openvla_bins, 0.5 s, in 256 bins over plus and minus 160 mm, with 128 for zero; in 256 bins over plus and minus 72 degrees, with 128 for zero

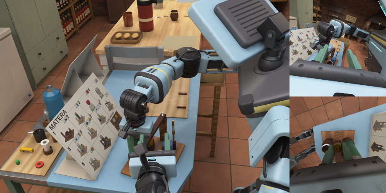R -20 186 1014, 8 82 57, -96 -8 25, 27. L 26 117 753, 6 -51 86, 99 -7 -11, 57. Base. Camera 909, -8 -82 -57

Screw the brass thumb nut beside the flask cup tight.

128 128 128 136 211 186 37 128 128 128 128 128 128 132 128 128 128
